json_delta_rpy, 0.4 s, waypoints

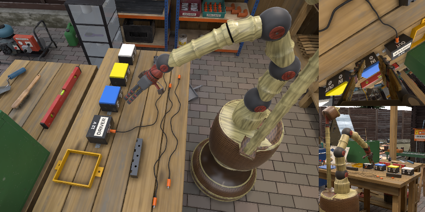R 609 288 999, 54 32 -78, -1 93 37, 46. Base. Camera 154 783 1776, 31 -52 -80, -88 -48 -2

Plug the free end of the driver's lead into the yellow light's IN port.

{"arm": {"position": {"x": 0.9, "y": -132.9, "z": -1.4}, "rotation": {"roll": 8.0, "pitch": 1.4, "yaw": -24.8}}, "base": {"forward": 0.1, "left": -0.2, "turn_left": 0.0}}
